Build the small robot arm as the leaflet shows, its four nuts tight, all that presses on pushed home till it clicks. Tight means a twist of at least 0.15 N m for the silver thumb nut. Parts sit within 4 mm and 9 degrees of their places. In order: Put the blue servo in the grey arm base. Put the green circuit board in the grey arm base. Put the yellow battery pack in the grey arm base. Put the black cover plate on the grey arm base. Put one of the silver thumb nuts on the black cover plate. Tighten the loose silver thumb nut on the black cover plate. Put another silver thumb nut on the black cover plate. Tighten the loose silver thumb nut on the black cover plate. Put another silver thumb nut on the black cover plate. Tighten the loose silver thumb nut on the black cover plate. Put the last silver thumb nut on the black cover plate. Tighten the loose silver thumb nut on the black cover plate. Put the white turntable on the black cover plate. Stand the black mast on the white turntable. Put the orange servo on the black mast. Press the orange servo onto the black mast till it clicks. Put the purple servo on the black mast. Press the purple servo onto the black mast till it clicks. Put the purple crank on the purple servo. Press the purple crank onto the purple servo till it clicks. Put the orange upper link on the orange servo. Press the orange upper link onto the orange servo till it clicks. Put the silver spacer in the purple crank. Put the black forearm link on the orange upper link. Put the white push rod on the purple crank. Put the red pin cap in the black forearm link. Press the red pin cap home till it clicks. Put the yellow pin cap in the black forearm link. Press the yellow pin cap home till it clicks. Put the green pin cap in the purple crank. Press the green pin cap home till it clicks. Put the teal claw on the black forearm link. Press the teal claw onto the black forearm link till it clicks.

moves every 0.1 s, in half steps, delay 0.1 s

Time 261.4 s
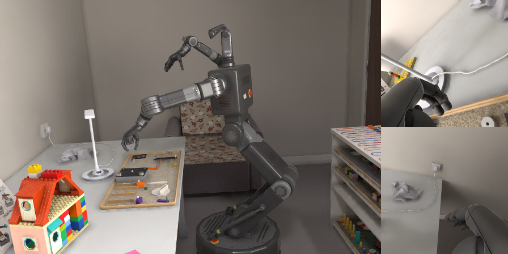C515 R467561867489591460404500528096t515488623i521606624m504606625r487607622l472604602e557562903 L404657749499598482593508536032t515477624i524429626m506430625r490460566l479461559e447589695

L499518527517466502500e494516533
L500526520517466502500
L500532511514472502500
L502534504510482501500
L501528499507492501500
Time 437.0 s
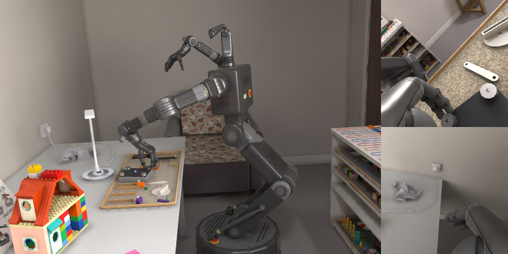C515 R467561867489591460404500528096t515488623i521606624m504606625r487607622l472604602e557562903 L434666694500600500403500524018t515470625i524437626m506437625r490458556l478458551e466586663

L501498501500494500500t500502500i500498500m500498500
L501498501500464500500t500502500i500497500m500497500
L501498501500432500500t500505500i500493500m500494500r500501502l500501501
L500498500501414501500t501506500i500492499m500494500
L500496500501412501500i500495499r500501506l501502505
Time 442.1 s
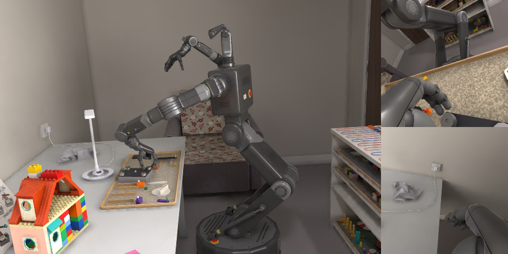C515 R467560867489591460404500528096t515488623i521606624m504606625r487607622l472604602e556562903 L434666694501600499415500448034t515478624i524428625m506428626r490459561l478460556e472585658

L501498501501412501500r500500502l500500502
L500498500501412501500r500500502
L503498500501412501500r500500502
L503498500501410501500r500500502l501500501
L501498501500412500500
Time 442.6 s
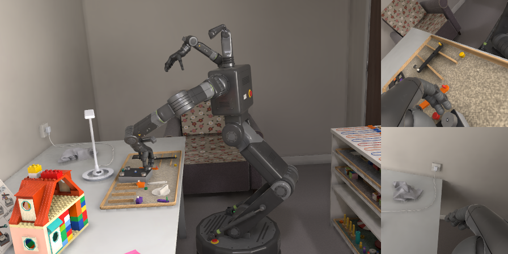C515 R467560867489591460404500528096t515488623i521606624m504606625r487607622l472604602e556562903 L434666694500600500477500403035t515478624i524428625m507429626r490459564l478461559e484579649

L501498501500412500500r500500501
L503498503501418501500
L503496503501446501500
L501498501t500497500i500503500m500501499
Lt500495500i500505500
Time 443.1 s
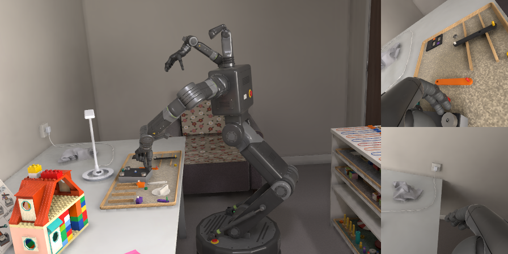C515 R468560867489591460404500528096t515488623i521606624m504606625r487607622l472604602e556562903 L434666694501600501539500408034t515478624i524428625m507428626r490459566l479461559e495571643

Lt500495500i500505500
Lt500496500i500505500
L501498501499508501500t500496500i500505500
L501498501499536501500t500496500i500505500
L499498501500568500500t500496500i500501500
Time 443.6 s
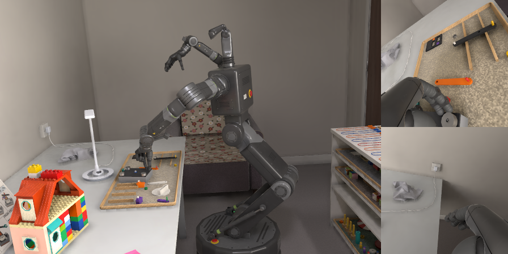C515 R468560867489591460404500528096t515488623i521606624m504606625r487607622l472604602e556562903 L434666694500600500534500406024t515471624i524436626m507429625r490459566l479461559e495571643

L499498501500586500500t500501500i500502500
L499498501500588500500t500496499i499504499m500502500
L499498501500588500500t500490497i499507498m499504499r500500497l500500497
L499498501499590499500t500487496i499508497m499505498e440530534
L500498503499590499500m500504499r500500497
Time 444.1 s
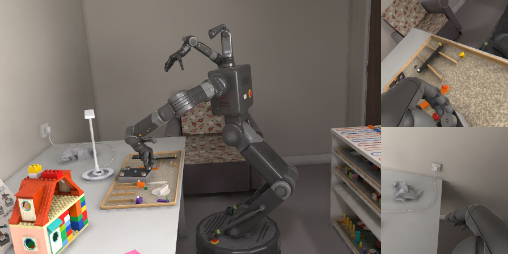C515 R467560867489591460404500528096t515488623i521606624m504606625r487607622l472604602e556562903 L434666694500600501470501405021t516470624i524437626m506431625r490459565l479461559e485579648

L500496503499590499500i499508498m500503500r500500497l501499498
L500498503500588500500l501499498
L502496504500590500500t501489497r500500497l501499498
L503496503497590500500i498509497m500501499r500499497l500500498e458510535
L503498503497590500500
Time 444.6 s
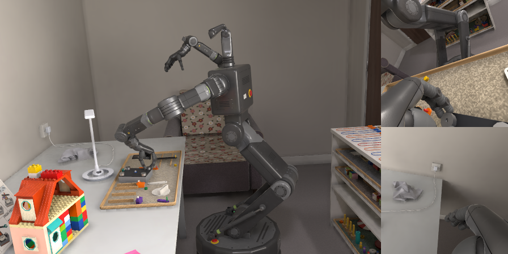C515 R467561867489591460404500528096t515488623i521606624m504606625r487607622l472604602e557562903 L434666694500600501408500461018t515469624i524437626m506435624r490459560l479460554e472585657

L501498501499590499500r500499497l500500498
L501498501500584500500
L501496501500554500500
L504496501499524501500i499508498r500499499l500499499
Lt501493498i499506498m500499500
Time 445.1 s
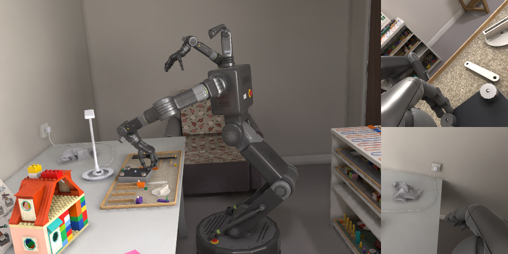C515 R467561867489591460404500528096t515488623i521606624m504606625r487607622l472604602e557562903 L434666694500600500403500523018t515469624i524437625m506435623r490458557l479459552e466586663

Lr499499499l500499499
Lt500491497
Lt500495499i500503499m500501500
L501498501499498499500t500499500i500500501m500501500r501500500
Lt500501500i500499500m500499500l500500501
L504496501500498500500t500501500i500498500m500498500
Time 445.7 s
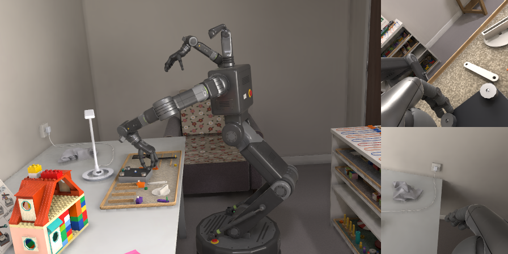C515 R467561867489591460404500528096t515488623i521606624m504606625r487607622l472604602e557562903 L434666694501600499403501523020t515470624i524436626m506434623r490457556l478458551e466586663

L506496503500480500500t500502500i500498500m500497500
L504498501500448500500t500502500i500497500m500497500
L501498501500422500500t500506500i500493500m500495501r500502503l500500501
L501498499500412500500t500506499r500502506l501503503
L501498499501410501500t500504500r499501505l501501503
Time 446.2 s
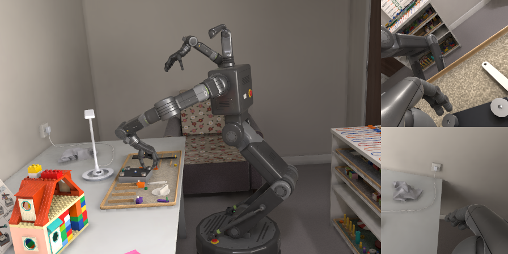C515 R467561867489591460404500528096t515488623i521606624m504606625r487607622l472604602e557562903 L435666695501600499401501484031t515476624i524431626m506429624r491459558l478458552e468586661

L501498499501412501500t500501500m500501501r499500503l501503504
L500498500500412500500m500501501r500500502
L501498501500412500500r500500502l501501503
L501496501501412501500r500500502
L501496499501412501500r500500502
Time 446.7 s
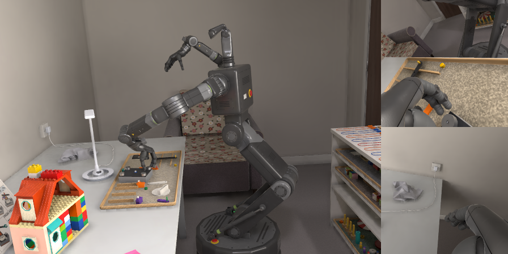C515 R467561867489591460404500528096t515488623i521606624m504606625r487607622l472604602e557562903 L435666695501600500441500419035t515478624i524428626m506429625r490459563l479462558e477583653

L501498499500410500500r500500502l500500501
L503498500499410501500r500500502
Re499500501 L501498501499410501500l500500501e557466475
L501498501500412503500
L501498501501432501500
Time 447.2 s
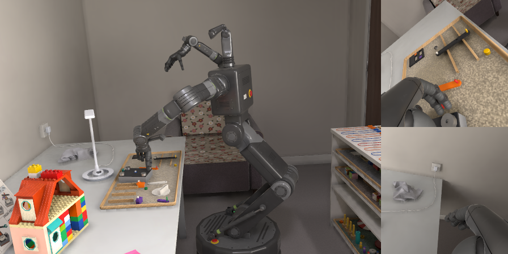C515 R467561867489591460404500528096t515488623i521606624m504606625r487607622l472604602e557562903 L435666694501600500516500401035t515478624i524428626m506429625r490460566l479462559e491574645

L503496500501466501500
L500498503t500495500i499507500m500505500
hold
Li500507500m500505500
Lt500496500i500507500m500505500
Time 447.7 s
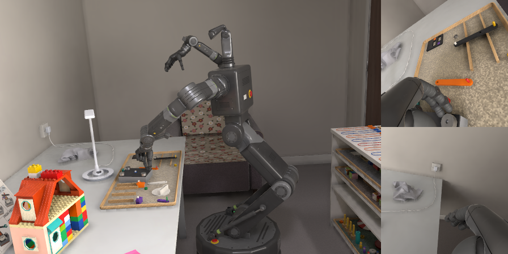C515 R467560867489591460404500528096t515488623i521606624m504606625r487607622l472604602e556562903 L435666694500600501538501408025t515474624i523434626m506433625r490459566l479462559e496571643

L501498501500520500500t500496500i500507500m500505500
L501498501500554500500t500496500i500507499m500505500
L500500500500578500500t500498499i500504498m500501499
L500500500500588500500t500493498i499505498m500503498r500500499l500499499
L500498500500590500500t501488497i498506498m500505498r500500497l501500497
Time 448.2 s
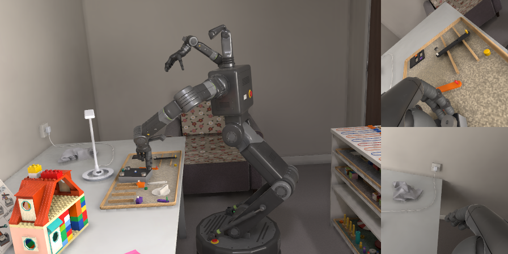C515 R468560867489591460404500528096t515488623i521606624m504606625r487607622l472604602e557562903 L435666694500600501500501400019t515472624i524440626m506437625r490459566l479461559e491574645

L499498501500590500500t501487497i498507498m500505498l501500497e440530531
L500498503499588499500i499508498m500506498r500500497l501500497
L500498503497588500500r500500497l500500497
L500498503499588501500t500488497r500500497
L500498503500588500500r500500497l500500498
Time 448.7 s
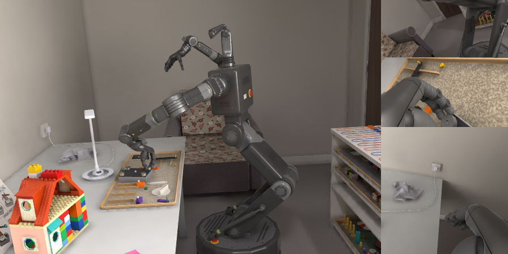C515 R467560867489591460404500528096t515488623i521606624m504606625r487607622l472604602e557562903 L435666694500600500435501424017t516471624i524440626m506438625r490460562l479461555e478582653

L500498503499590499500
L500498503497590500500t499487496m500505498r500499497l500499498e463508533
L500498503499590501500
L502498504500590500500
L502498504500570500500i498508497r499499499l500499499
